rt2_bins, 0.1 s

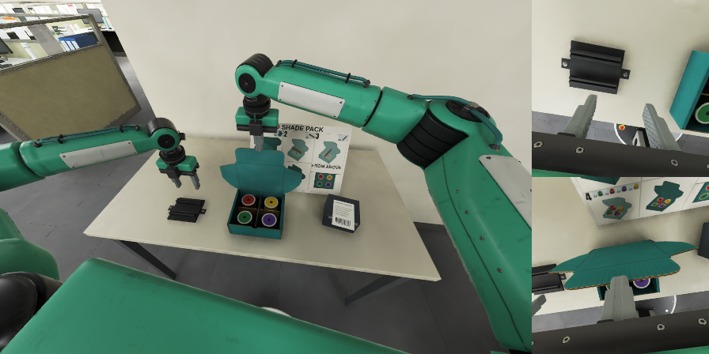R 569 153 313, 9 1 -100, 12 -99 0, 0. L 470 393 173, 0 0 -100, 12 -99 0, 59. Base. Head 14 46. Camera 133 23 650, 67 17 -72, 24 -97 0

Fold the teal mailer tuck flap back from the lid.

0 120 127 126 128 128 128 255 128 128 128 128 128 128 117 128 128 128 128 128
